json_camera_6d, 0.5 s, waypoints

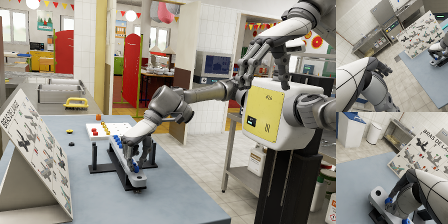R -101 170 844, -8 97 23, -78 8 -62, 4, tips 16 36 134, 17 64 135, 7 48 68, -11 47 60. L 210 -63 598, -9 97 23, 92 -1 38, 104, tips 9 10 133, 25 -112 135, 7 -113 135, -11 -113 131. Base. Camera 440, 9 -97 -23
{"right": {"position": [-0.101, 0.170, 0.844], "rotation": [0.616, 0.228, -0.754, -0.784, 0.075, -0.617], "gripper": 0.004, "thumb": [0.016, 0.036, 0.134], "index": [0.017, 0.064, 0.135], "middle": [0.007, 0.048, 0.068], "ring": [-0.011, 0.047, 0.060]}, "left": {"position": [0.210, -0.063, 0.598], "rotation": [-0.375, -0.243, 0.894, 0.923, -0.009, 0.385], "gripper": 0.104, "thumb": [0.009, 0.010, 0.133], "index": [0.025, -0.112, 0.135], "middle": [0.007, -0.113, 0.135], "ring": [-0.011, -0.113, 0.131]}, "base": [0.000, 0.000, 0.000]}

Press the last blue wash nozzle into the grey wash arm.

{"right": {"position": [-0.099, 0.172, 0.846], "rotation": [0.614, 0.229, -0.755, -0.785, 0.075, -0.615], "gripper": 0.000, "thumb": [0.024, 0.055, 0.127], "index": [0.021, 0.042, 0.127], "middle": [0.007, 0.048, 0.068], "ring": [-0.012, 0.047, 0.060]}, "left": {"position": [0.210, -0.063, 0.598], "rotation": [-0.375, -0.243, 0.895, 0.923, -0.009, 0.385], "gripper": 0.104, "thumb": [0.009, 0.010, 0.133], "index": [0.025, -0.112, 0.135], "middle": [0.007, -0.113, 0.135], "ring": [-0.011, -0.113, 0.131]}, "base": [0.000, 0.000, 0.000]}
